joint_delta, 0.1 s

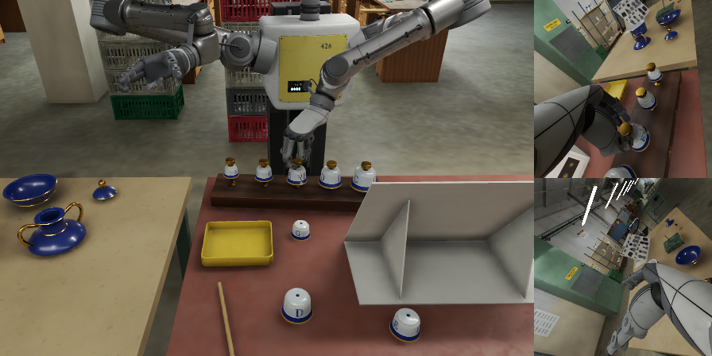R joints 29 108 -4 144 -141 96 8, 503 -448 1226, 100 -3 -6, -4 -98 -18, 104, tips 9 -10 133, 26 112 135, 7 113 135, -11 44 71. L joints 113 36 -100 109 -103 36 -123, 482 -109 982, 0 0 -100, -60 80 0, 27, tips 15 -29 134, 26 -71 136, 6 -72 135, -11 -43 71. Torso joints 677. Base. Camera 1397 -291 1505, -84 9 -53, 11 99 -1

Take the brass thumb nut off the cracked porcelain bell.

R500501500500501499500500t500500500i500500500r500500500 L504499498501499501508492t501497500i500506500m500505500r500500500 B500500500
